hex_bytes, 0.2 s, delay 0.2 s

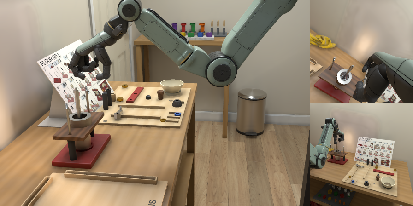R -218 341 1109, -6 100 -5, -98 -5 19, 20, tips 22 29 129, 23 84 130, 8 52 90, -13 48 80. Base. Camera 582, -1 36 93, 100 3 0

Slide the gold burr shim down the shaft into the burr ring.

64566E8AB81487F7ADD2E800800800800800800800800800800800800800800800
